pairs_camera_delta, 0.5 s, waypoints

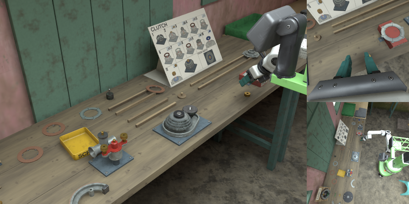R 405 -90 1479, -32 38 87, 85 -29 44, 40. Base. Camera 1625, -2 -85 -53

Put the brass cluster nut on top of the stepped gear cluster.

position x=+25 y=+25 z=+36 rotation rx=+0.0 ry=+3.2 rz=+1.8 | base forward=+0 left=+0 turn_left=+0.0
